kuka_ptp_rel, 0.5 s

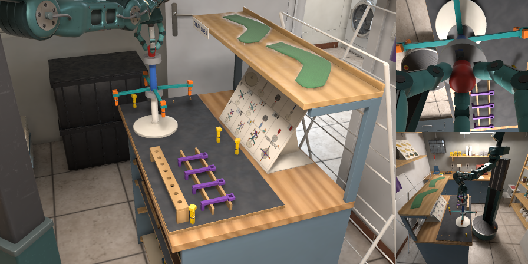R joints -1 71 36 42 -108 95, 666 83 349, 1 -1 -100, 16 -99 1, 28, tips 0 -22 153, 20 12 153, -18 11 153. Torso joints 838. Base. Camera -533 -722 834, 77 39 -51, 46 -89 1

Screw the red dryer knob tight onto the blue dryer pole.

PTP_REL {A1 -1.57, A2 -12.56, A3 28.55, A4 -12.77, A5 12.58, A6 43.89}
GRIP(9.8)
SET_thumb({thumb_x 0.0, thumb_y 4.2, thumb_z -2.2})
SET_index({index_x -7.8, index_y -4.7, index_z -3.7})
SET_middle({middle_x 6.1, middle_y -3.9, middle_z -3.2})
